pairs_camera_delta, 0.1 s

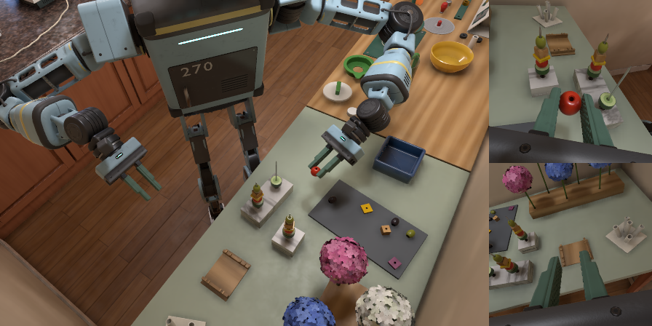R -219 66 819, 68 73 12, -63 65 -42, 24. L 201 18 965, -70 70 14, -51 -62 59, 25. Base. Camera 972, -7 -59 -80

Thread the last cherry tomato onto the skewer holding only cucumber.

R: position x=+0 y=+0 z=+0 | L: position x=-36 y=-30 z=+6 rotation rx=+3.2 ry=+5.1 rz=+4.1 grip=-2 | base forward=+0 left=+0 turn_left=+0.0
